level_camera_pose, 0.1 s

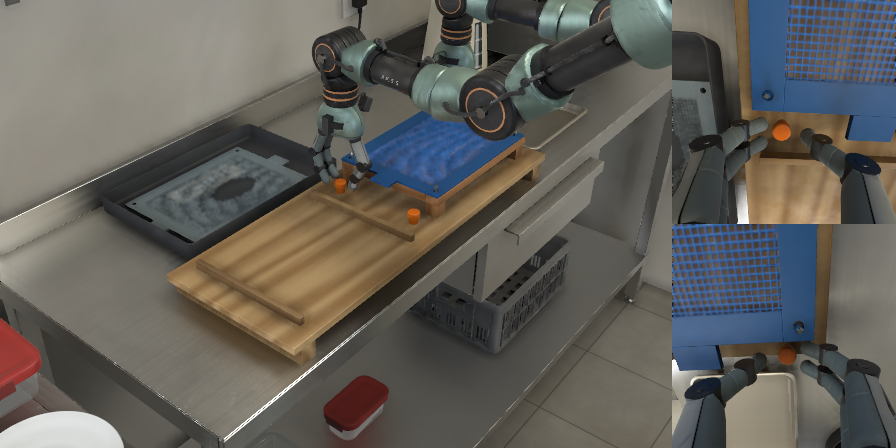R 229 739 1536, 1 100 -1, -76 1 65, 36, tips 0 -27 145, 12 26 146, -12 26 146. L 3 739 1267, 0 100 0, 76 0 -64, 35, tips 0 27 146, 12 -26 147, -12 -26 147. Base. Camera 1715, 0 55 83, 100 1 0
R557685634501600499424501565036t500500500i500500500m500500500 L501685567500600500576500436035t500500500i500500500m500500500 B500500500

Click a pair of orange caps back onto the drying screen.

R557687634500600499424501565029t500504500i500497500m500496500 L501687567500600500577500436025t500494500i500505500m500506500
